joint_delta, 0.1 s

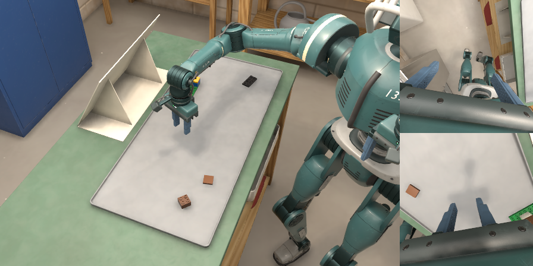R joints 42 65 -41 97 -108 96 13, 441 -405 110, 1 0 -100, 17 -99 0, 41. L joints -19 133 56 121 -41 90 -120, 296 192 404, 0 0 -100, 0 -100 0, 110. Torso joints 453. Base. Camera 907 391 1089, -38 -56 -74, -83 56 0

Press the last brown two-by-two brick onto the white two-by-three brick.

R542409473469452530578500 B500500500
